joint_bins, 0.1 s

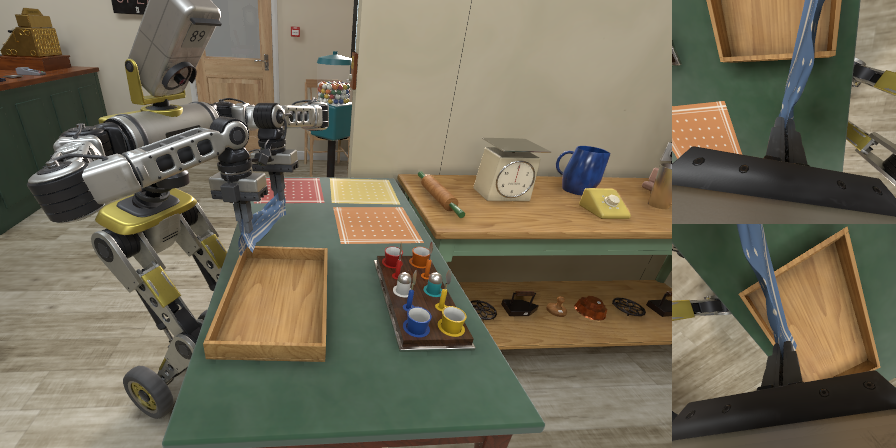R joints 93 41 -79 111 -88 98 -31, 417 -136 148, 10 2 -100, 97 20 10, 2. L joints 94 25 -80 112 92 -100 9, 379 51 148, 10 2 -99, -97 -20 -10, 2. Torso joints 288. Base. Camera 909 -700 543, -38 80 -46, 89 45 4

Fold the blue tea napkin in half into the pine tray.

127 129 128 119 124 125 113 0 129 122 126 119 124 128 128 0 128 128 128 128
